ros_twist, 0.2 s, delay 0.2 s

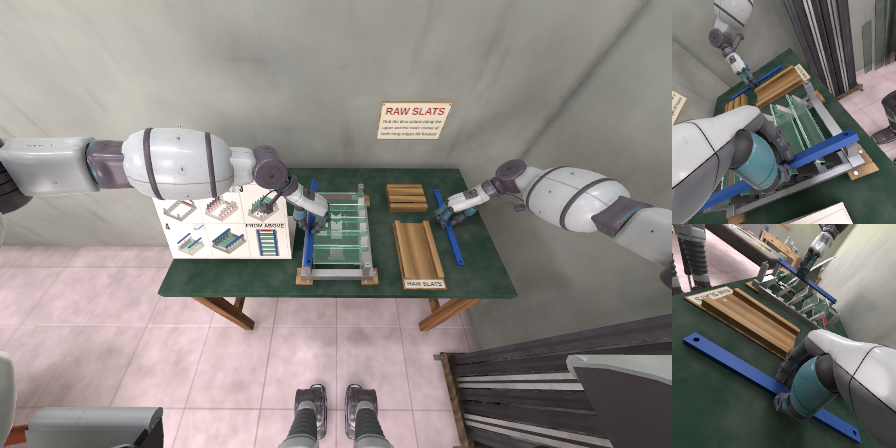R 632 -436 22, 0 6 -100, 2 100 6, 16, tips 20 38 153, 33 74 154, 8 74 154. L 531 85 129, 0 16 -99, -10 98 16, 7, tips 20 -47 151, 34 -71 155, 9 -78 155. Base. Head 0 54. Camera 116 0 726, 58 0 -81, 0 -100 0

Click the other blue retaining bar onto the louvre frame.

right_twist: {linear: {x: 0.000, y: 0.000, z: 0.000}, angular: {x: 0.00, y: 0.00, z: 0.00}}
right_gripper: {position: 0.001}
right_thumb: {thumb_x: 0.000, thumb_y: 0.000, thumb_z: 0.000}
right_index: {index_x: 0.000, index_y: 0.000, index_z: 0.000}
right_middle: {middle_x: 0.000, middle_y: 0.000, middle_z: 0.000}
left_twist: {linear: {x: 0.001, y: 0.000, z: 0.035}, angular: {x: 0.00, y: 0.00, z: 0.00}}
left_gripper: {position: 0.000}
left_thumb: {thumb_x: 0.000, thumb_y: 0.000, thumb_z: 0.000}
left_index: {index_x: 0.000, index_y: 0.000, index_z: 0.000}
left_middle: {middle_x: 0.000, middle_y: 0.000, middle_z: 0.000}
cmd_vel: {linear: {x: 0.000, y: 0.000}, angular: {z: 0.00}}
head: {pan: 0.00, tilt: 0.00}
